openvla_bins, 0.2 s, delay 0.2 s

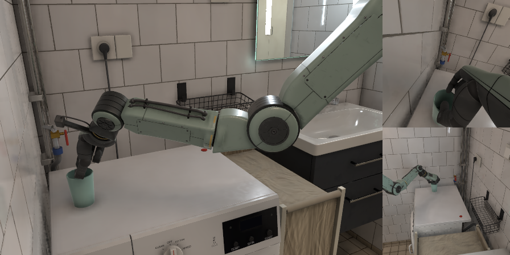R -304 120 860, -36 89 27, -25 -37 90, 14, tips 22 32 129, 23 78 131, 8 53 79, -14 50 71. Camera 474, -3 -95 -32

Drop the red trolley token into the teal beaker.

146 112 140 138 126 128 42 128 128 128 128 128 128 128 128 129 128 128 129
